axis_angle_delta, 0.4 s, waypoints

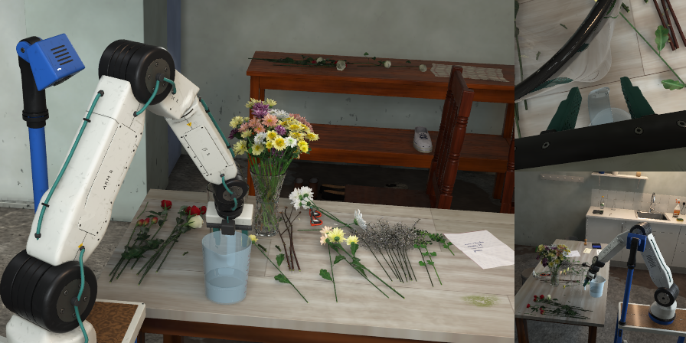R 500 535 101, 0 44 -90, 100 0 0, 56. Camera 707 -1250 1000, -8 93 -37, 99 10 3

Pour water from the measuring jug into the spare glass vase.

position: 0.0 0.0 0.1; rotation: 0.90 -0.13 -0.42 0.1; gripper: 1.6
